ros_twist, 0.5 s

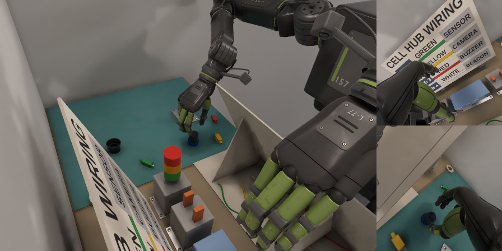R 377 -261 76, 0 0 -100, 97 24 0, 44, tips 15 17 125, 24 76 125, 6 77 126, -9 41 66, -22 39 60. L 519 149 322, 0 0 -100, -100 0 0, 96, tips 15 12 123, 21 -106 124, 4 -106 125, -13 -107 122, -28 -104 102. Base. Camera 729 247 588, -42 -65 -64, -86 50 6

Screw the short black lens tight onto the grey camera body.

right_twist: {linear: {x: 0.002, y: 0.000, z: -0.017}, angular: {x: 0.00, y: 0.01, z: 0.00}}
right_gripper: {position: 0.044}
right_thumb: {thumb_x: 0.000, thumb_y: 0.000, thumb_z: 0.000}
right_index: {index_x: 0.000, index_y: 0.000, index_z: 0.000}
right_middle: {middle_x: 0.000, middle_y: 0.000, middle_z: 0.000}
right_ring: {ring_x: 0.000, ring_y: 0.000, ring_z: 0.000}
right_little: {little_x: 0.000, little_y: 0.000, little_z: 0.000}
left_twist: {linear: {x: 0.000, y: 0.000, z: 0.000}, angular: {x: 0.00, y: 0.00, z: 0.00}}
left_gripper: {position: 0.096}
left_thumb: {thumb_x: 0.000, thumb_y: 0.000, thumb_z: 0.000}
left_index: {index_x: 0.000, index_y: 0.000, index_z: 0.000}
left_middle: {middle_x: 0.000, middle_y: 0.000, middle_z: 0.000}
left_ring: {ring_x: 0.000, ring_y: 0.000, ring_z: 0.000}
left_little: {little_x: 0.000, little_y: 0.000, little_z: 0.000}
cmd_vel: {linear: {x: 0.000, y: 0.000}, angular: {z: 0.000}}
